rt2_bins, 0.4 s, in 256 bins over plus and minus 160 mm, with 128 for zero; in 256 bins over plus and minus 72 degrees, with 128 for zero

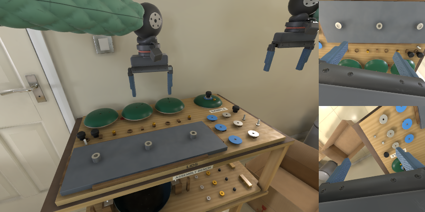R 588 -418 301, 0 0 -100, 31 95 0, 110. L 638 88 262, -1 0 -100, 22 98 0, 110. Base. Camera 182 187 455, 85 -23 -47, -28 -96 -4

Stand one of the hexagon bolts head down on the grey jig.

0 130 129 100 128 128 128 142 128 128 128 128 128 128 0 128 128 128
